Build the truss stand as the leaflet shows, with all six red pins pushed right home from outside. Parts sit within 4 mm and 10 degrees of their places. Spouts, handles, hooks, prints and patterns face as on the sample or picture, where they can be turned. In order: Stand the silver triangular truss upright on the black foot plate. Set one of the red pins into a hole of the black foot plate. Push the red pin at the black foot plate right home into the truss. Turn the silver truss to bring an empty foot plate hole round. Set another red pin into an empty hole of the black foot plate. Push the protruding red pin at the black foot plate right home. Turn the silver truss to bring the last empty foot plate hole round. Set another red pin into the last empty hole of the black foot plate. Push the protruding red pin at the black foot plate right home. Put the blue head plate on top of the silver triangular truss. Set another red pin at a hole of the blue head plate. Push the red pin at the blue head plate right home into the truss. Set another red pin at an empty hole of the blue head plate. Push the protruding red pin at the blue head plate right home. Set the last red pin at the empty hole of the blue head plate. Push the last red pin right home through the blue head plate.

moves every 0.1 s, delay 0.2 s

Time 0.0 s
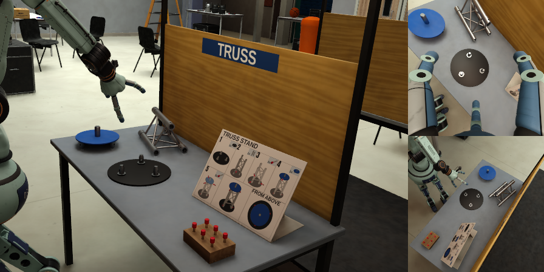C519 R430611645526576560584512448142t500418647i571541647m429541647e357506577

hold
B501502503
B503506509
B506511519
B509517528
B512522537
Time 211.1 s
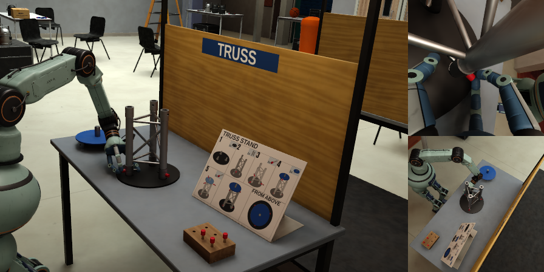C519 R426685653534558426419478445050t500421644i508504646m491505647e386577653

hold
hold
R499499501t500523500i523514500m477513500
R497497503t500523500
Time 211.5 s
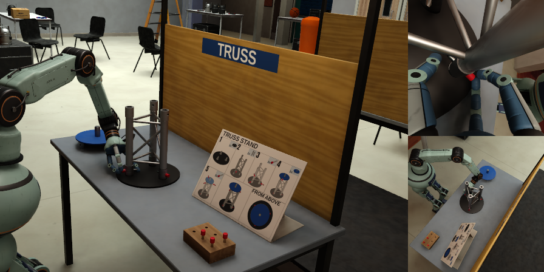C519 R426685653534558426419478445047t500424646i508505646m491505647e386577653

R494494507t500520500
R491490512t500503500i505503500m495504500
R487484519t500507500i483490496m518490495
R484480526502501498500t500507499i489493496m511494496
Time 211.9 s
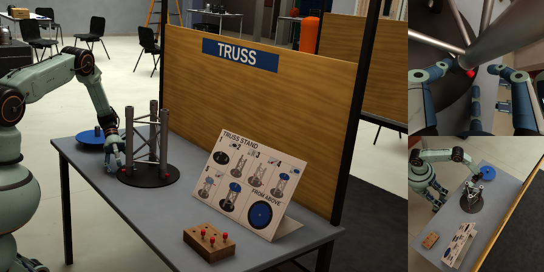C519 R424683655534558426419478445066t500445647i529517646m471516647e385577653

R479479532506504496500t500507499i491495496m508495496
R476480535509508493500t500508500i513507502m487508502
R472483537514512489500t500510500i512507503m488507503
R470488535518514486500t500513498i496498498m504498498
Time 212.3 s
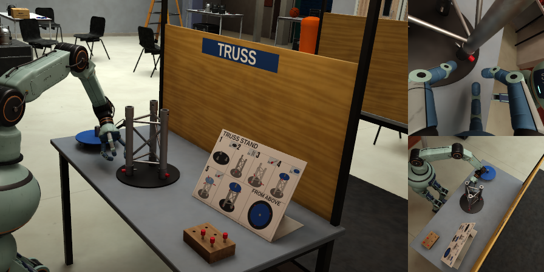C519 R417674668534561428416485448043t500453646i518510643m482510643e380574655

R470492533520516484500t500503500i505503501m494503501
R471496531522518483500t500502500i501501501m498501501
R472499529523518484500t500500502i509505503m491505503
R471500528523519484500i505503501
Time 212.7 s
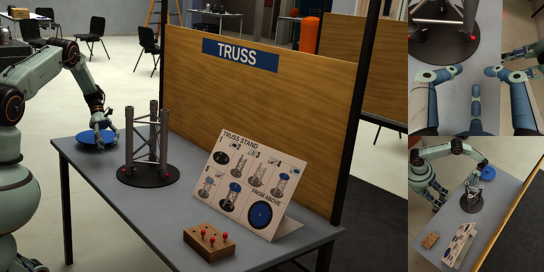C519 R403670685535573441407521472050t500462646i526515645m473515645e369569656

R472501526523519484500t500501500
R473502525523518484500
R473502523524518485500
R473502523525518485500
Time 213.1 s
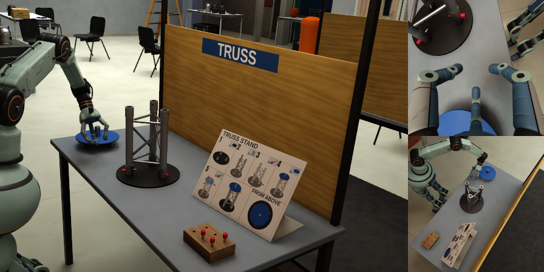C519 R391671697540581457413548510056t500464647i531518646m469518647e361565657

R474501522524518486500
R473500522525518486500
R473500521526518487500
R474499520526517488500
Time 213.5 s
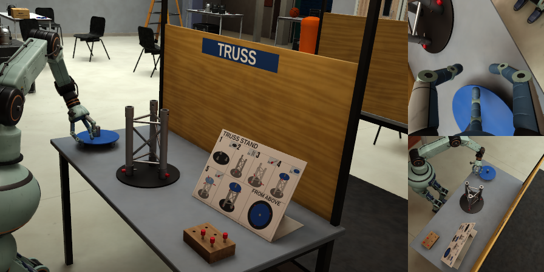C519 R379671708550583475434555551056t500464646i531518646m469518647e352563657

R474499519527517488500
R475499519527516488500
R476498518528516489500
R476498517528516490500
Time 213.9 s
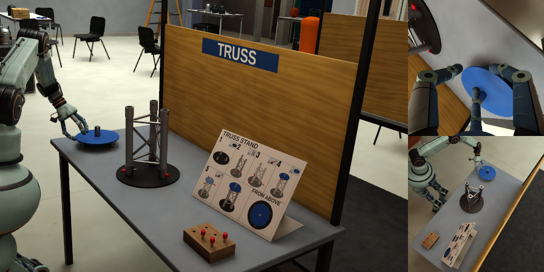C519 R368671718562578494460538583056t500464646i531518646m469518647e342564657

R477498515528515490500
R477499515530515490500
R479498514530514491500
R480498512529513491500
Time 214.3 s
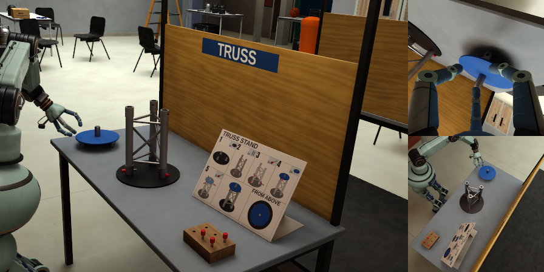C519 R359669725574567509485502599056t500464646i531518646m469518647e332569658

R482498510527511492500
R486499508522509493500
R490500506516506495500
R494500503510504497500
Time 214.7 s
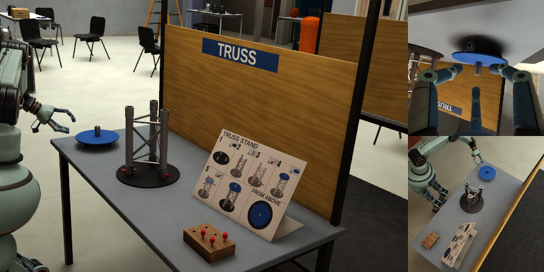C519 R352668730583553518499469595056t500464646i531518646m469518647e325576659

R497499501505502499500
hold
hold
hold
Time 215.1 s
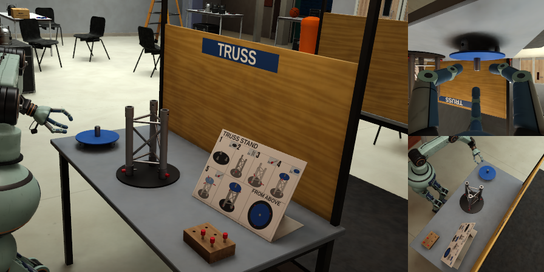C519 R350668731586547520503456590056t500464646i531518646m469518647e322581659

hold
R504499503498499503500
R508497505495498506500
R515494508491497512500
R521492511486496517500
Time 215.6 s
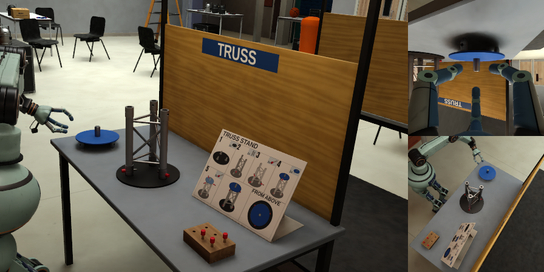C519 R351668732584551520503460591056t500464646i531518646m469518647e324579659

R527491513483494521500
R531489514483492525500
R533488512484490526500
R533489510486489526500
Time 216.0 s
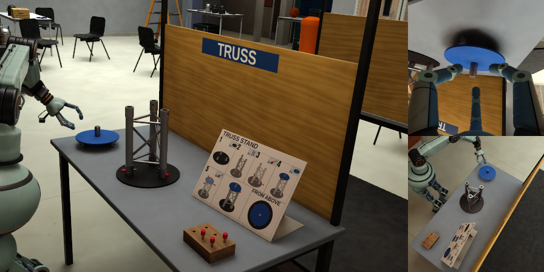C519 R362665737562578511504483598056t500464646i531518646m469518647e338569659

R533489507488488527500
R533490505490487527500
R530491503493487524500
R525494501495489521500
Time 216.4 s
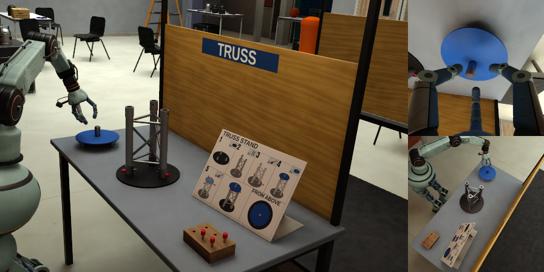C519 R375660740526597503490499600056t500464646i531518646m469518647e356566658

R518496500497492516500
R511498499499494510500
R505498499499497505500
hold
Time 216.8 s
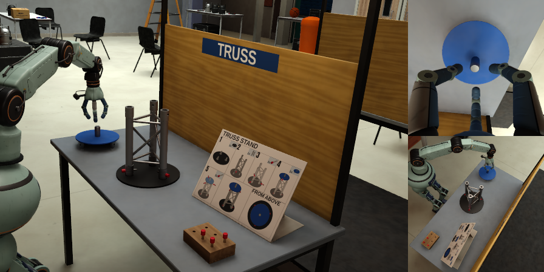C519 R382658740503600501478500598056t500464646i531518646m469518647e365570658

R500501500500500500500
hold
R500500500
hold
